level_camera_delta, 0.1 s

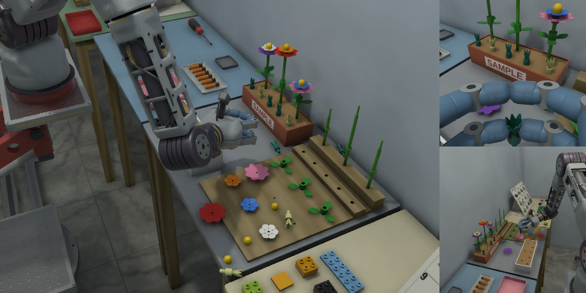R 51 605 817, 45 35 82, 88 -1 -48, 0, tips 18 -8 130, 18 5 130, -18 12 131, -18 -11 131. Base. Camera 734, 0 64 77, 100 0 0

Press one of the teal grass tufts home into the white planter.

R436504517501491500500t500501499i500498498m500496498r500503498
